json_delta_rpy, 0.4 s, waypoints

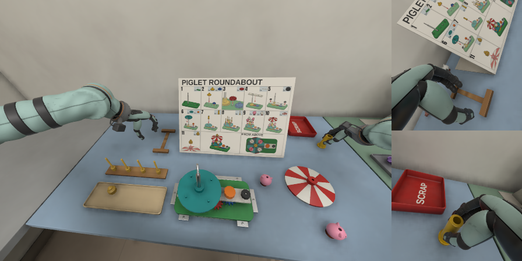R 709 -411 37, 19 34 -92, 87 -49 0, 15, tips 13 25 104, 20 52 105, 5 52 105. L 566 275 129, 0 -1 -100, -89 45 0, 41, tips 12 -13 104, 20 -66 105, 6 -66 105. Base. Head 11 26. Camera 229 17 470, 73 17 -67, 18 -98 -5

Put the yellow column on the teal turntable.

{"right": {"position": {"x": -14.3, "y": 16.3, "z": 37.3}, "rotation": {"roll": 0.0, "pitch": 0.1, "yaw": 4.2}, "grip": 0.01, "thumb": {"thumb_x": 0.9, "thumb_y": 12.0, "thumb_z": -3.6}, "index": {"index_x": -1.1, "index_y": -7.0, "index_z": -2.0}, "middle": {"middle_x": -0.1, "middle_y": -5.3, "middle_z": -1.8}}, "left": {"position": {"x": 0.1, "y": 0.0, "z": 0.0}, "rotation": {"roll": 0.0, "pitch": -0.1, "yaw": 0.0}, "grip": 0.51, "thumb": {"thumb_x": 0.1, "thumb_y": 0.1, "thumb_z": 0.0}, "index": {"index_x": 0.0, "index_y": -0.3, "index_z": 0.0}, "middle": {"middle_x": 0.0, "middle_y": -0.2, "middle_z": 0.0}}, "base": {"forward": 0.2, "left": 0.1, "turn_left": 0.0}}
